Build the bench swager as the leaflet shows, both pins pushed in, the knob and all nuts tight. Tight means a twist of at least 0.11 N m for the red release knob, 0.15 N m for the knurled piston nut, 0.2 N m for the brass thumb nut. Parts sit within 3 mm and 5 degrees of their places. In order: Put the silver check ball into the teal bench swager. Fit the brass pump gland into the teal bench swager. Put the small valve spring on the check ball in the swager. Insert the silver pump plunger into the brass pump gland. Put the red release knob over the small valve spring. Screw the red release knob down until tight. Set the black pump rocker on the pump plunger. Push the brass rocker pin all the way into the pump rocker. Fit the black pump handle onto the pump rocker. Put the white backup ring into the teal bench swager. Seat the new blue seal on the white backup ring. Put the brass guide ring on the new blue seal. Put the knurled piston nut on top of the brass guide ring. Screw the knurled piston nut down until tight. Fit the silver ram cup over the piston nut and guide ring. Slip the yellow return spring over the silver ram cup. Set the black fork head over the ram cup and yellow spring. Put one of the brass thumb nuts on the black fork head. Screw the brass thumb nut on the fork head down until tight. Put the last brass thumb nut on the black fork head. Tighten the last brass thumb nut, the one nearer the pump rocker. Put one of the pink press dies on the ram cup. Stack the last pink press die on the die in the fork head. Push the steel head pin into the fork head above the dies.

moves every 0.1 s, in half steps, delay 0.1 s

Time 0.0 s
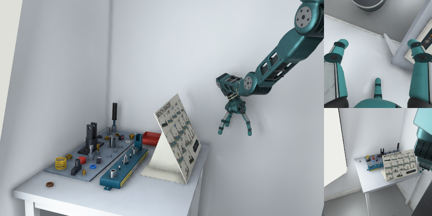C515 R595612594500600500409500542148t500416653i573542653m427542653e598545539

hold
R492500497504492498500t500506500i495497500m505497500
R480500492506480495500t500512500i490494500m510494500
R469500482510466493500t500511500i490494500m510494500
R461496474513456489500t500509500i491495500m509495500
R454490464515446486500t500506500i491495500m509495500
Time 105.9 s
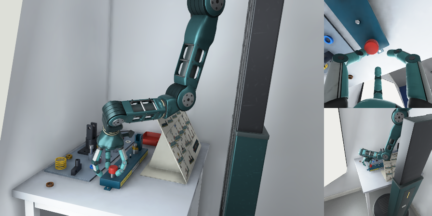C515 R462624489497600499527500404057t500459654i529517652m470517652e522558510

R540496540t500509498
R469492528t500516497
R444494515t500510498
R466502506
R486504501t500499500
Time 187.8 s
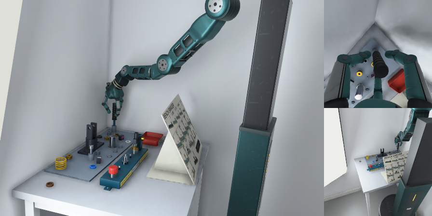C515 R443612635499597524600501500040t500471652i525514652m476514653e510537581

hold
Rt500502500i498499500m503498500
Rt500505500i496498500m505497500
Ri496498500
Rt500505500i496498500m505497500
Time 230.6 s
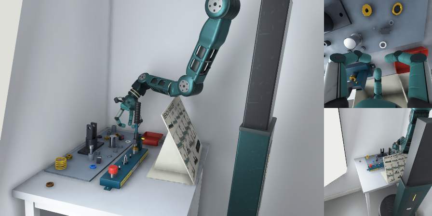C515 R467620595498600497589503546036t500474636i522513636m478513636e534556561

R495530516
R497532512502500500500
R499532508504496500500
R500534506504494498500
R500534504504492496500
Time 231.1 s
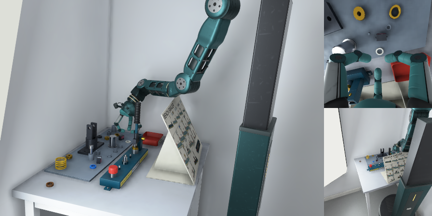C515 R466628599498600498588503547036t500474636i522513636m478513636e531554565

R500532502504492496500
R500520500
R502508500
hold
hold
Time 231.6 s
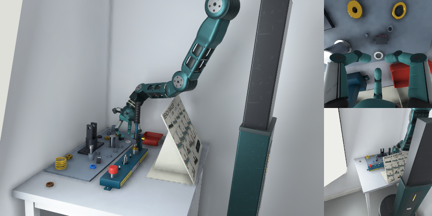C515 R466634599500600500587500550036t500474636i522513636m478513636e528552567

R500512502
R498524504
R498530504
R500528502
R502524500
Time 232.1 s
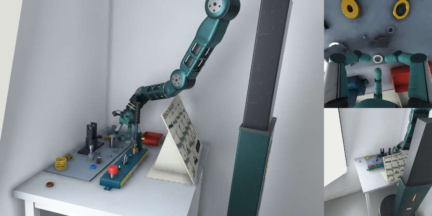C515 R466638600500600500587500550036t500474636i522513636m478513636e526551569

R502518500
R500510500
hold
hold
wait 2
Rt500505500i496498500m504498500
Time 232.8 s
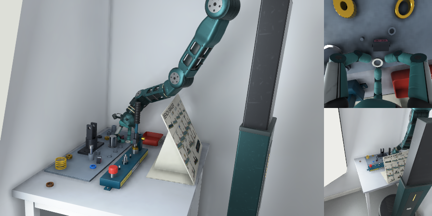C515 R466641600500600500587500550035t500474636i522513636m478513636e524550571

hold
Ri496498500m504498500
Rt500503500i496498500m504498500
Rt500503500i496498500m504498500
Ri496498500m504498500
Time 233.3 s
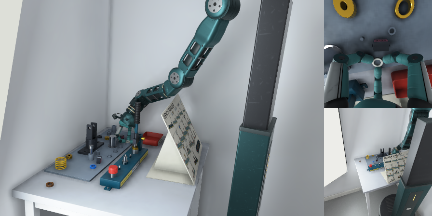C515 R466641600500600500587500550025t500479636i518510636m482510636e524550571

Rt500503500i496498500m504498500
Rt500500499i499499499m502499499
Rt500502498i496498497m504498497
hold
R500496500
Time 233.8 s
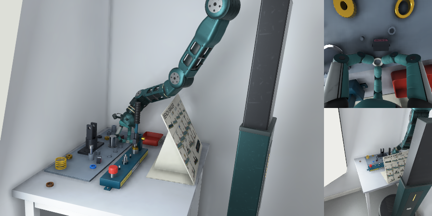C515 R466641600500600500587500550021t500481636i516509636m484509636e524550571

R500486500
R500476498
R500468500m504498498
R500474500t500503498i496497497m504497497
R500486500i495497497m505497497
